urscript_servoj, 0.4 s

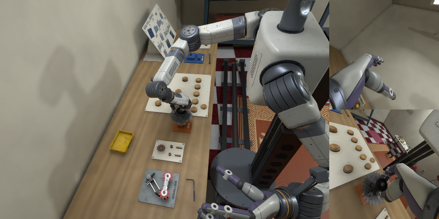R joints 81 -4 -101 69 111 -107 -138, 420 43 127, -3 -1 -100, -84 -54 3, 40, tips 15 18 125, 24 73 126, 6 73 125, -10 40 67, -21 38 60. L joints -44 13 81 135 114 -22 30, 257 539 448, 95 -30 14, -24 -91 -34, 96, tips 15 12 123, 21 -106 124, 4 -106 125, -13 -107 122, -28 -104 102. Torso joints 777. Base. Camera 287 715 890, 21 -64 -74, -97 -21 -9
servoj([1.4053, -0.0704, -1.7541, 1.2019, 1.9290, -1.8611, -2.4057]) # right
rq_move(149) # right
set_thumb([0.015, 0.018, 0.125]) # right
set_index([0.024, 0.073, 0.126]) # right
set_middle([0.006, 0.073, 0.125]) # right
set_ring([-0.010, 0.040, 0.067]) # right
set_little([-0.021, 0.038, 0.060]) # right
servoj([-0.7685, 0.2236, 1.4149, 2.3526, 1.9874, -0.3855, 0.5177]) # left
rq_move(0) # left
set_thumb([0.015, 0.012, 0.123]) # left
set_index([0.021, -0.106, 0.124]) # left
set_middle([0.004, -0.106, 0.125]) # left
set_ring([-0.013, -0.107, 0.122]) # left
set_little([-0.028, -0.104, 0.102]) # left
set_torso([0.777])
set_base([0.000, 0.000, 0.0000])

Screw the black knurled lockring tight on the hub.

servoj([1.3623, 0.0553, -1.6740, 1.2539, 2.0092, -1.6936, -2.0187]) # right
rq_move(195) # right
set_thumb([0.016, 0.032, 0.122]) # right
set_index([0.023, 0.067, 0.125]) # right
set_middle([0.006, 0.068, 0.124]) # right
set_ring([-0.010, 0.040, 0.064]) # right
set_little([-0.020, 0.039, 0.056]) # right
servoj([-0.7701, 0.2221, 1.4144, 2.3564, 1.9859, -0.3834, 0.5190]) # left
set_base([0.000, 0.000, 0.0001])
